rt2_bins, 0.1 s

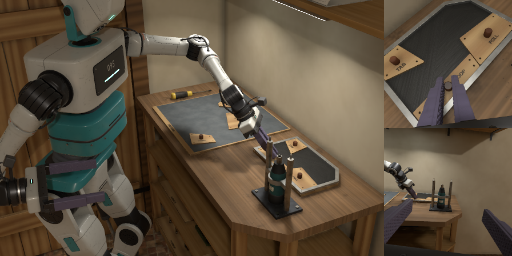R 264 -365 248, 81 58 -7, 58 -81 -6, 128. L 639 202 39, 58 1 -81, 1 -100 0, 14. Camera 802 -1203 925, -27 83 -49, 95 30 -3

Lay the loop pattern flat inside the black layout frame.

0 128 128 128 128 128 128 0 128 128 128 128 128 128 175
